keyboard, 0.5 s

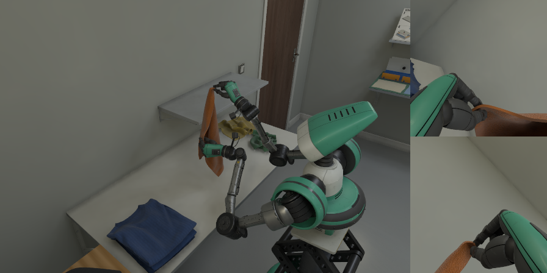R 41 554 1340, -71 15 68, -11 -99 11, 0, tips 16 40 124, 17 53 126, 6 45 63, -10 43 56, -22 42 51. L -32 783 1233, -47 0 88, 88 0 47, 0, tips 16 -40 125, 16 -52 126, 6 -45 63, -10 -43 56, -22 -42 51. Base. Camera 1170, -1 53 85, 100 2 0

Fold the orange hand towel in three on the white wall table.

R> d12 f2 w9 k1 q1 l1 L> r7 s3 k5 e1 j4
